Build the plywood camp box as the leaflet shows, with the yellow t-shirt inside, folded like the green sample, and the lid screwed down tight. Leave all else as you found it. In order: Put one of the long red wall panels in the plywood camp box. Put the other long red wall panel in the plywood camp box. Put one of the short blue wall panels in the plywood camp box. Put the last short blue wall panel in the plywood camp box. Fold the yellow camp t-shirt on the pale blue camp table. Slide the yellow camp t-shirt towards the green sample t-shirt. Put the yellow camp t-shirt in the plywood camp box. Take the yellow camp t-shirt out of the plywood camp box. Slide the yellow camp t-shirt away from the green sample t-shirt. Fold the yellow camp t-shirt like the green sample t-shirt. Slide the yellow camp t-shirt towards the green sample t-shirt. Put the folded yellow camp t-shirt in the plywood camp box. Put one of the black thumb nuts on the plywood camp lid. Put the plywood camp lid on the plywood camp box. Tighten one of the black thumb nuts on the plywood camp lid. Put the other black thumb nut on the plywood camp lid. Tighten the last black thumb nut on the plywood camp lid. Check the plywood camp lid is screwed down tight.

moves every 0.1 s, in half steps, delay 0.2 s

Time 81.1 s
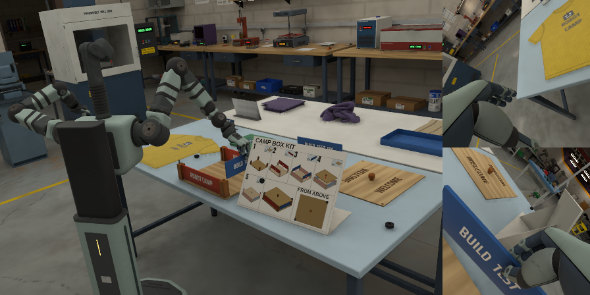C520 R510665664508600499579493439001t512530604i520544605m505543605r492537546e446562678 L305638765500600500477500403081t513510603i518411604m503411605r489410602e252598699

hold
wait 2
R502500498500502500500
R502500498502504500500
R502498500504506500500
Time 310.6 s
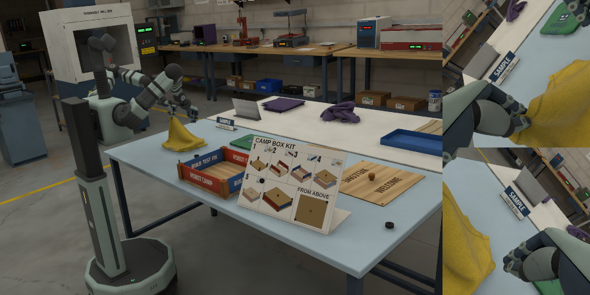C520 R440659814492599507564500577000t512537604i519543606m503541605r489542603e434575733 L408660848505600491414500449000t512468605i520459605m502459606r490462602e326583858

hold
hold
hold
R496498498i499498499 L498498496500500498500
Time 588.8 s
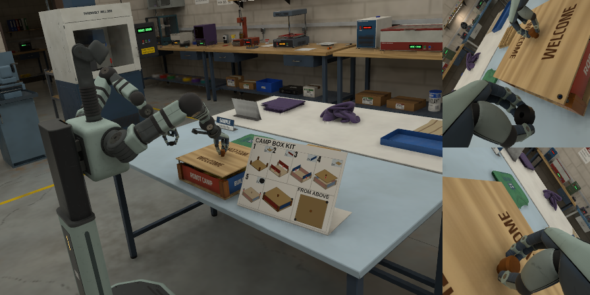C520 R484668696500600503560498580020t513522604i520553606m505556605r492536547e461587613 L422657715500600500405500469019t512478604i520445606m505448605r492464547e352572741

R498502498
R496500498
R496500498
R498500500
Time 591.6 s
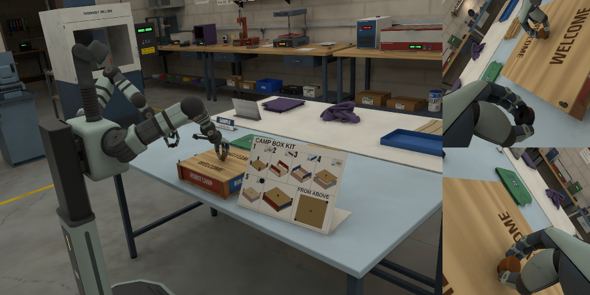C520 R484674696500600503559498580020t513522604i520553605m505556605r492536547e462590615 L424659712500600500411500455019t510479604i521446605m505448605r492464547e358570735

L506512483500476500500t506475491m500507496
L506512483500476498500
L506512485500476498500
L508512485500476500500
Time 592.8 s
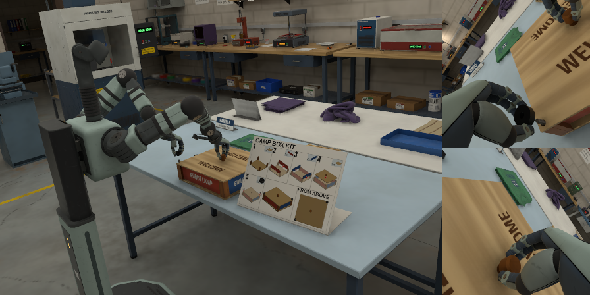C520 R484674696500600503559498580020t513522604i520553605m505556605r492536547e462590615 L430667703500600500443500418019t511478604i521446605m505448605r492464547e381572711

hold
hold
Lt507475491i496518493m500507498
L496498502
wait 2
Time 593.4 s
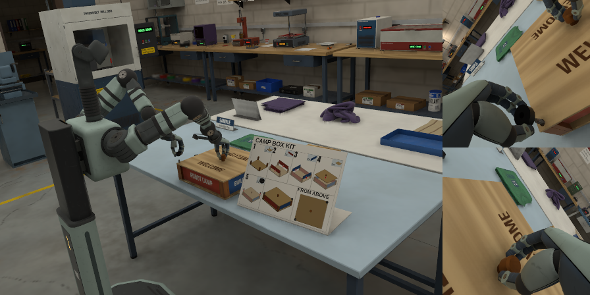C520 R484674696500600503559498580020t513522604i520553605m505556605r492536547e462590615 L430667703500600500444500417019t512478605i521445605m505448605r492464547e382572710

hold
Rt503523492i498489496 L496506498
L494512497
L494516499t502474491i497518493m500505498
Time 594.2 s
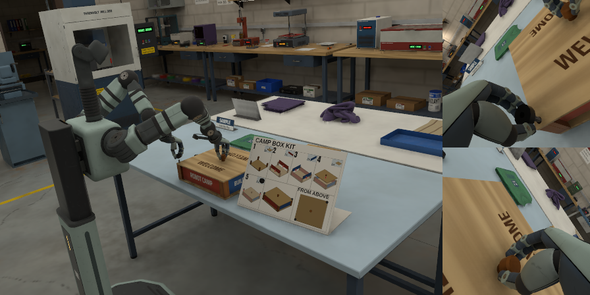C520 R484674696500600503559498580020t513522604i521553605m505556605r492536547e462590615 L429670703500600500444500417019t514479605i519445605m505449605r492464547e384574710

L496506500
L496504500
L496504498
hold
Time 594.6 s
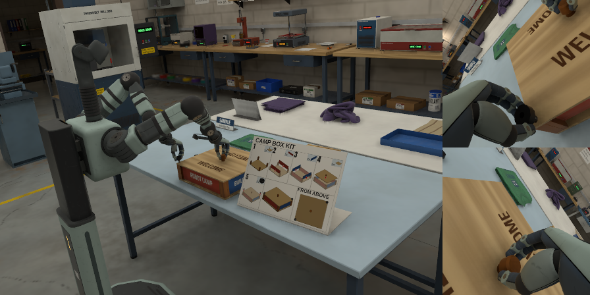C520 R484674696500600503559498580020t513522604i521553605m505556605r492536547e462590615 L429673703500600500444500417019t513479605i519445605m505449605r492464547e385576711

hold
L496504498500512500500
L496504498500526500500t502475491
L496504498498544500500
L496504500498558500500
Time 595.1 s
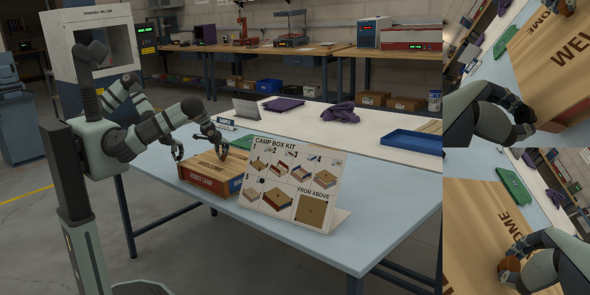C520 R484674696500600503559498580020t513522604i521553605m505556605r492536547e462590615 L429673703500600501441501419019t513479605i519445605m505449605r492464547e385576711

L494504503500564500500
L494504503500568502500
L494504503500568502500e445526593
L494506503498566500500
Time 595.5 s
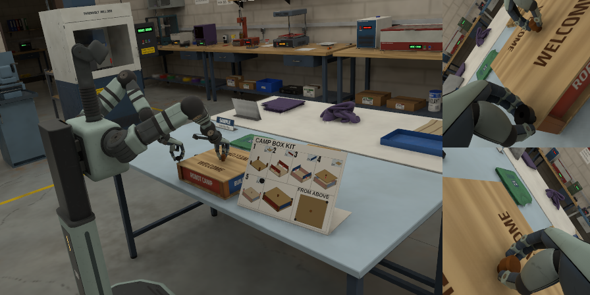C520 R484674696500600503559498580020t513522604i521553605m505556605r492536547e462591615 L429673703500600500415500447019t513479605i519445605m505449605r492464547e378575722

L494506503498566500500
L496504502500568500500
L496504502500568500500t501475491
L496506500500566500500
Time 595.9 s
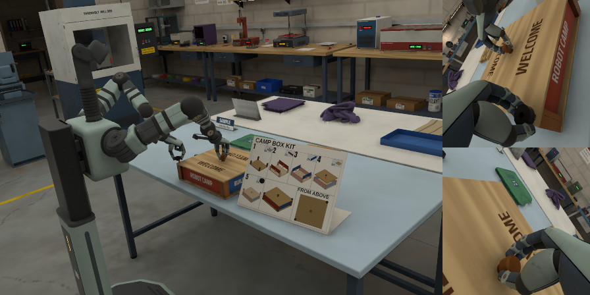C520 R484674696500600503559498580020t513522604i521553605m505556605r492536547e462591615 L429673704500600500400500493019t513479605i519445605m505449605r492464547e366580739

L498506500498566500500
L498504502498564500500
L496504502500540500500
hold
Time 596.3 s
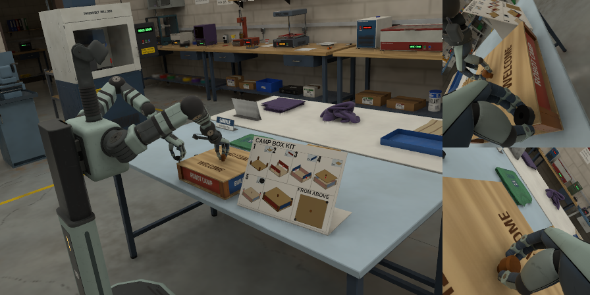C520 R484674696500600503559498580020t513522604i521553605m505556605r492536547e462591615 L429673704500600500409500541019t511479605i519445605m505449605r492464547e358586748

hold
L498500498
L498496498
L502496498
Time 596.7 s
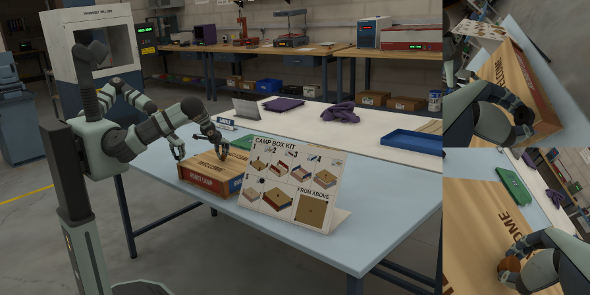C520 R484674696500600503559498580020t513522604i521553605m505556605r492536547e462590615 L429673704500600500417500556019t510479604i519445605m505448605r492464547e358587748

L505496495
hold
Lt506475491i498517494m500507497
hold
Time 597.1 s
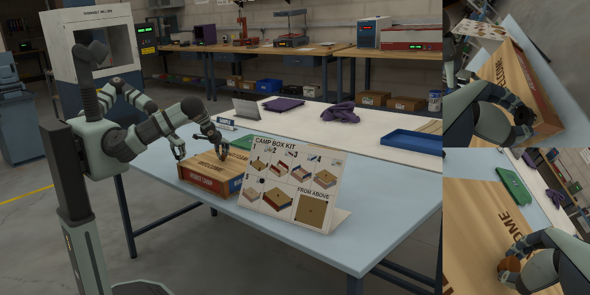C520 R484674696500600503559498580020t513522604i521553605m505556605r492536547e462590615 L430672704500600500417500556019t510479604i519445605m505448605r492464547e358586748

hold
L498502498
L498504498
L498506498
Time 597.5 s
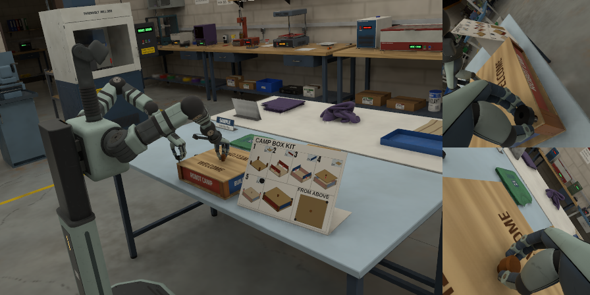C520 R484674696500600503559498580020t513522604i521553605m505556605r492536547e462590615 L430672704500600500417500556019t511478604i519445605m505448605r492464547e359586748

L498506500
L498506500
hold
hold
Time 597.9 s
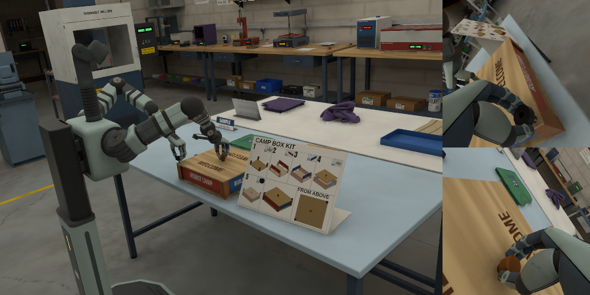C520 R484674696500600503559498580020t513522604i521553605m505556605r492536547e462590615 L431673703500600500417500556019t511479604i519445605m505448605r492464547e359586748

L498506500500516500500
L498506500500534500500e507516505
L498506500500548500500
L498506500500556502500
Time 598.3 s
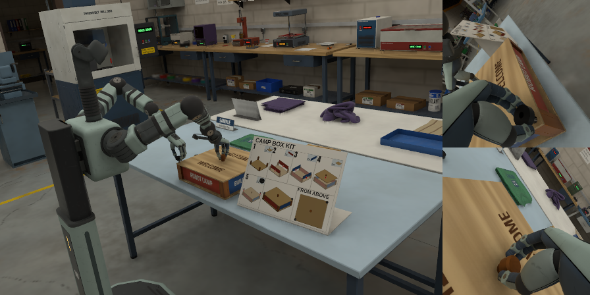C520 R484674696500600503559498580020t513522604i521553605m505556605r492536547e462591615 L431673703500600500420500560019t512479604i519445605m505449605r492464547e359587748

L498506500500560502500
L498504498500562500500
L496500498500562500500
L496498497500560500500
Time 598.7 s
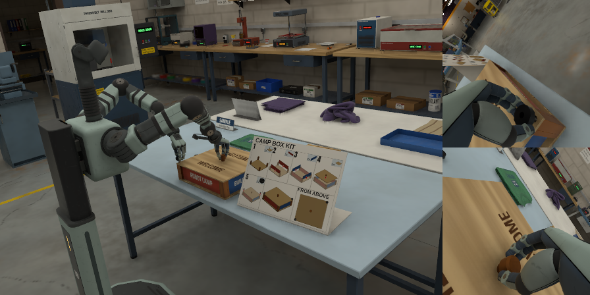C520 R484674696500600503559498580020t513522604i521553605m505556605r492536547e462590615 L431673703500600500449500586019t512478604i519445605m505448605r492464547e363588746

L496498497500560500500
L496498498498556500500
L498498498498536500500
hold
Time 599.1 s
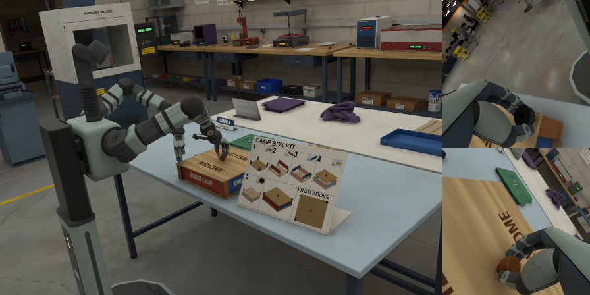C520 R484674696500600503559498580020t513522604i521553605m505556605r492536547e462590615 L431674703500600500492500600019t511478604i519445605m505448605r492464547e372588740

hold
L496500500
L496500500502502500500
L496500500502516500500
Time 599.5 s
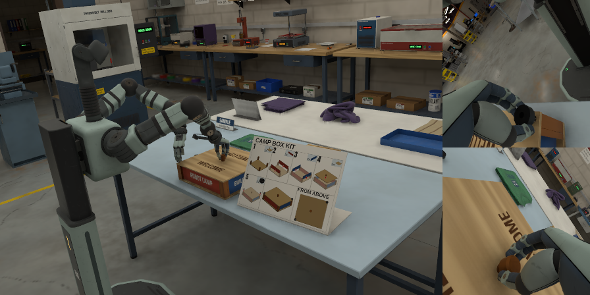C520 R484674696500600503559498580020t513522604i521553605m505556605r492536547e462590615 L431673703500600500508501600019t512478604i519445605m505448605r492464547e375588737

L498502498500528500500
L498502498500536500500
L496502498500540500500
L496500498500548500500
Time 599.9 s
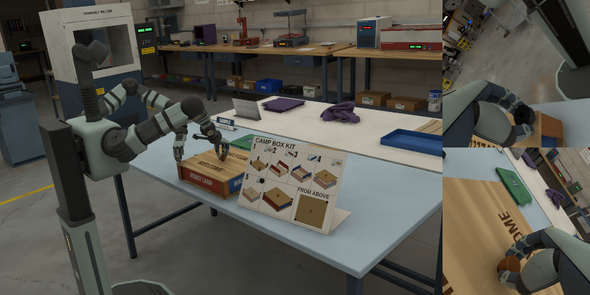C520 R484674696500600503559498580020t513522604i521553605m505556605r492536547e462590615 L431674703500600500519500598019t511478604i519445605m505448605r492464547e378587734

L496500498500558500500
L496500498500564500500
L496498498500562500500
L496498500500550500500
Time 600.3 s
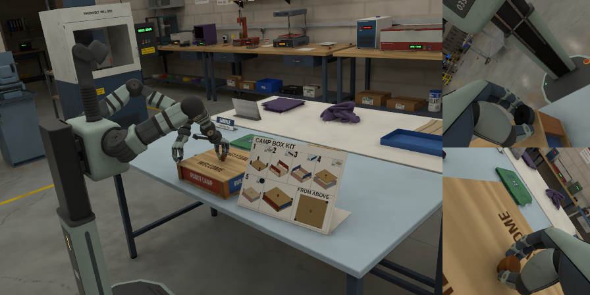C520 R484674696500600503559498580020t513522604i521553605m505556605r492536547e462590615 L431674703500600500553500585019t511478604i519445605m505448605r492464547e385587724

L496500500500534500500
L496500500500516500500
hold
hold
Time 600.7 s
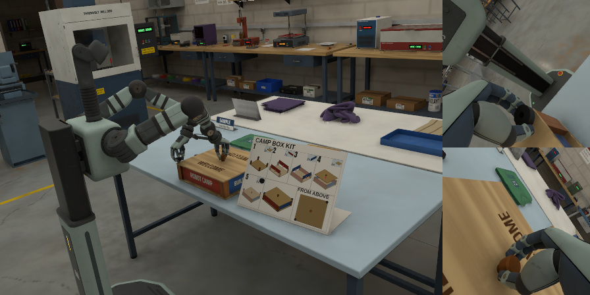C520 R484674696500600503559498580020t513522604i521553605m505556605r492536547e462590615 L430674702500600500580500560019t512478604i519445605m505448605r492464547e391587713

L498500500
L498502500
L496504500
L496504500
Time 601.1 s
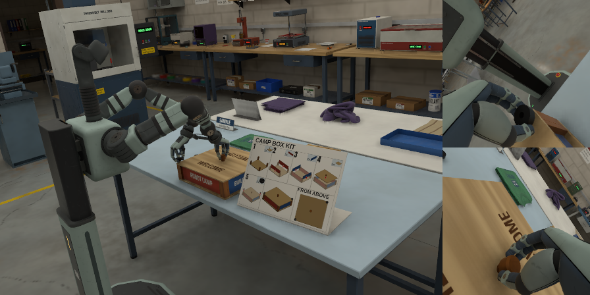C520 R484674696500600503559498580020t513522604i521553605m505556605r492536547e462590615 L430674703499600500581500558019t512478604i519445605m505448605r492464547e391587712

hold
hold
L496498500
hold
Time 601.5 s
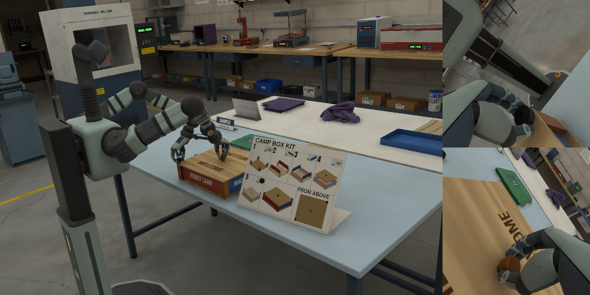C520 R484674696500600503559498580020t513522604i521553605m505556605r492536547e462590615 L430675702499600500581500558019t511478604i519445605m505448605r492464547e391588712

hold
L496500500
L496502500
L496504500
hold
L496504500
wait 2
L498502500t502487497i499509497m500503499
L498500500t500501500i500501500m500501500
L496498498i500499500m500499500
L496500500500498498500
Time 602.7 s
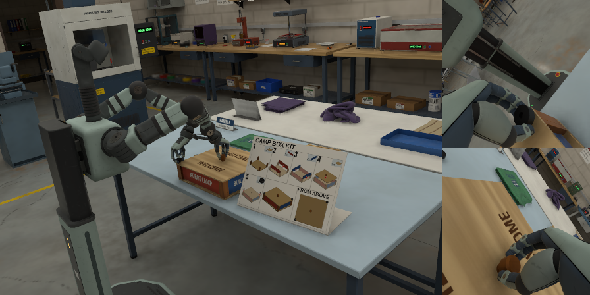C520 R484674696500600503559498580020t513522604i521553605m505556605r492536547e462590615 L430675703499600500581500558020t511479604i519444605m505448605r492464547e392588712

L497500504500488498500t500499500i500499500m500498500
L497498506500472500500t500500499i500499500
Rt503523492i497488496 L497500504500440500500t501504500i500495500m500495500
L494500503500410500500t501507500i500491500m500489500r500501504e449508597
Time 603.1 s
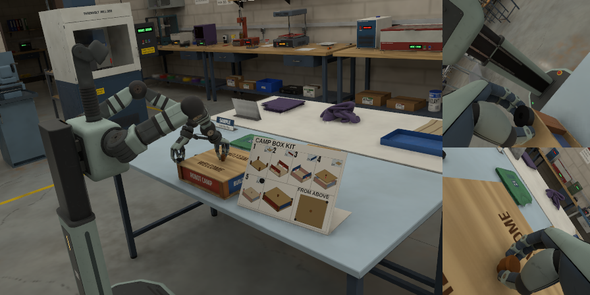C520 R484674696500600503559498580020t513522604i521553605m505556605r492536547e462590615 L430675703500600500577500564024t511481605i519443606m505446605r492464547e391588714

L494500503500394500500t502509500i500491500m501487500r500502505
L496498500500392500500t501505500i501495500m501492500r500502506
L498498498500390500500t501501500r500501504
L500498498500390500500t500499500r500500503
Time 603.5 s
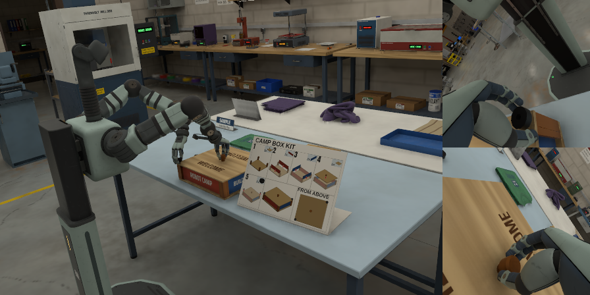C520 R484674696500600503559498580020t513522604i520553605m505556605r492536547e462590615 L430676704500600500521500598041t512488604i519434606m505434605r492466551e380588732

L500498498502392498500r500500502
L500498500502390500500e446504535
L500498500500392500500
L500500500500392500500
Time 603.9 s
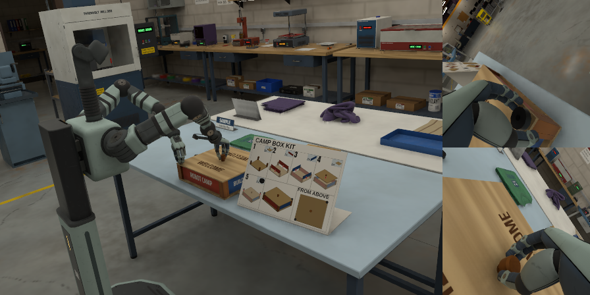C520 R484674696500600503559498580020t513522604i520553605m505556605r492536547e462590614 L430675703500600500443499582042t513488604i520434606m506433605r492466555e364589747

L500498500502398498500
L500498498502404498500e542480465
L500498498502408500500
L500498500500412500500
